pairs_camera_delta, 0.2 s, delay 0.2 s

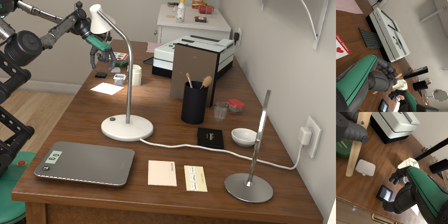R -277 -192 1568, -9 93 36, 99 11 -3, 55, tips 15 12 124, 24 82 126, 6 82 125, -10 40 66, -21 39 60. L -274 -333 1640, 51 42 -75, -81 -7 -58, 0, tips 15 -41 124, 24 -54 125, 5 -53 125, -11 -43 56, -22 -42 51. Base. Camera 529, 9 -91 -41

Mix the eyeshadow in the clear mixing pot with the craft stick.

R: position x=+18 y=-12 z=-32 rotation rx=+10.0 ry=+3.5 rz=-2.4 grip=+1 thumb thumb_x=+0 thumb_y=+0 thumb_z=+0 index index_x=+0 index_y=+1 index_z=+0 middle middle_x=+0 middle_y=+1 middle_z=+0 ring ring_x=+0 ring_y=+0 ring_z=+0 little little_x=+1 little_y=+0 little_z=+0 | L: position x=+0 y=+0 z=+0 thumb thumb_x=+2 thumb_y=-18 thumb_z=-7 index index_x=-2 index_y=+8 index_z=-3 middle middle_x=+0 middle_y=+9 middle_z=-5 ring ring_x=+0 ring_y=+0 ring_z=+0 little little_x=+0 little_y=+0 little_z=+0 | base forward=+0 left=+0 turn_left=+0.0
